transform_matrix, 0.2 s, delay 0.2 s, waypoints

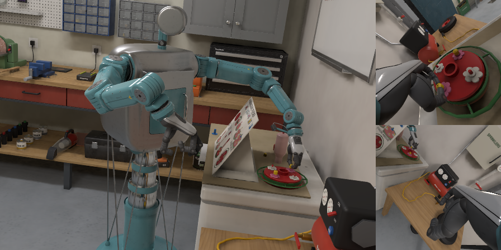R 601 -379 261, 0 0 -100, 61 79 0, 26, tips 16 18 107, 16 75 108, 6 44 74. L 580 329 56, 0 0 -100, -82 58 0, 3, tips 18 -33 107, 18 -58 109, 7 -45 63. Base. Camera 1337 -1129 682, -66 69 -29, 70 71 10
right matrix: -0.789 0.615 0.003 0.601 0.615 0.789 0.002 -0.379 -0.001 0.003 -1.000 0.261; gripper: 0.026; thumb: 0.016 0.018 0.107; index: 0.016 0.075 0.108; middle: 0.006 0.044 0.074
left matrix: -0.578 -0.816 0.001 0.580 -0.816 0.578 -0.001 0.329 0.000 -0.001 -1.000 0.056; gripper: 0.003; thumb: 0.018 -0.033 0.107; index: 0.018 -0.058 0.109; middle: 0.007 -0.045 0.063
base: 0.000 0.000 0.000

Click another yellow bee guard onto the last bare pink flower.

right matrix: -0.794 0.608 0.008 0.601 0.608 0.794 0.001 -0.379 -0.005 0.005 -1.000 0.261; thumb: 0.017 0.018 0.107; middle: 0.007 0.044 0.074
left matrix: -0.578 -0.816 0.002 0.581 -0.816 0.578 -0.001 0.328 0.000 -0.002 -1.000 0.053; gripper: 0.000; thumb: 0.019 -0.054 0.094; index: 0.023 -0.036 0.093
